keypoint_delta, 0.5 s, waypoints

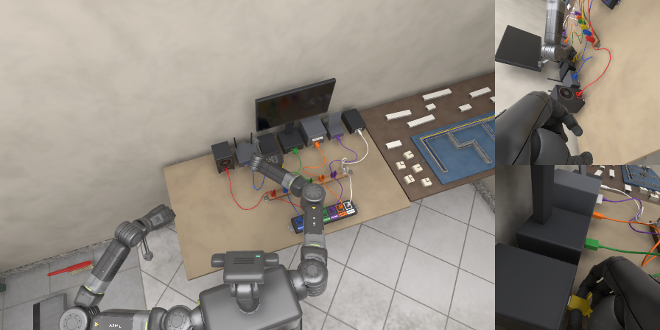R 75 1446 824, -10 91 40, 98 1 22, 4, tips 18 33 106, 18 59 108, 7 45 63, -10 43 56, -22 42 51. L -372 1237 444, -18 89 43, -89 5 -46, 12, tips 15 -28 124, 15 -66 125, 6 -43 74, -10 -41 66, -22 -39 59. Base. Camera 1461, -3 88 48, 100 4 0

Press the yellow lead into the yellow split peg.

R499497503505500502496500500t506521489i505480486m500500500r500500500l500500500 L500500502496501497504501501t500500500i500500500m500500500r500500500l501500499 B500500500
